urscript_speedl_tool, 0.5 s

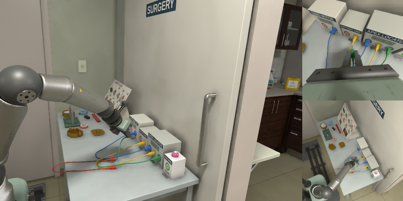R -93 423 936, 39 74 54, 81 0 -58, 11. Camera 549, 1 25 97, 100 -5 0

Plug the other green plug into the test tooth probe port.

speedl(in_tool([-0.059, 0.231, -0.052, -0.32, 0.02, 0.35]), a=5)
rq_move(255)
